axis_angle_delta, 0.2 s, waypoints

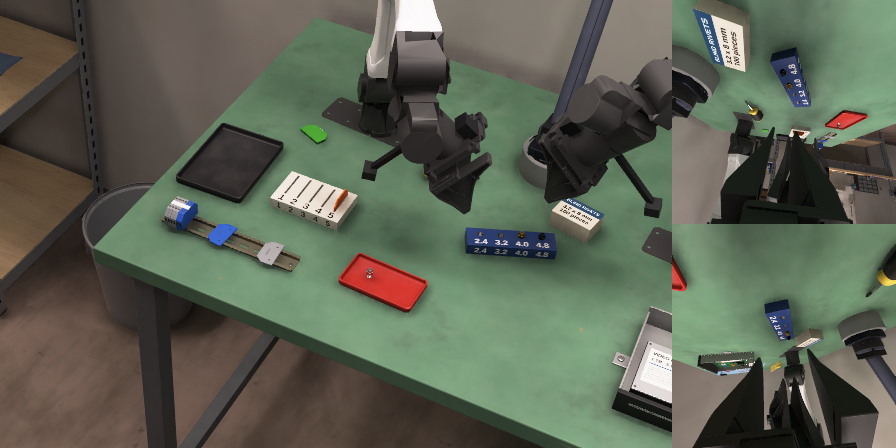R 255 -53 104, -35 61 -71, -87 -50 0, 58. L 199 71 130, -1 -65 -76, 100 -1 0, 24. Camera 1478 389 1204, -65 -35 -68, -52 85 6

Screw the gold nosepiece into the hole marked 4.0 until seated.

left position: -0.1 0.2 0.2; rotation: -0.10 -0.09 0.99 0.5
